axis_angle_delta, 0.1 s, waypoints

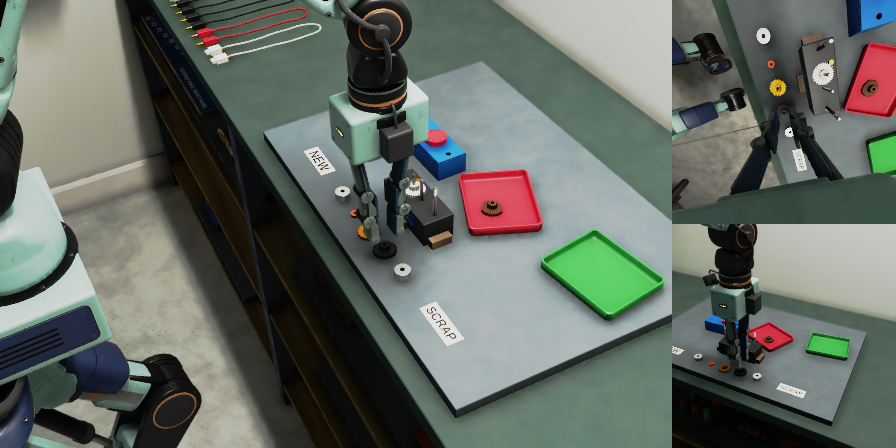R 444 -138 73, 0 0 -100, 100 -5 0, 20. Base. Camera 78 -808 761, 31 68 -67, 88 -47 -7

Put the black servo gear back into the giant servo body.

position: 0.0 -0.1 -0.2; rotation: 0.24 -0.41 0.88 0.9
base: 0.0 0.0 0.0
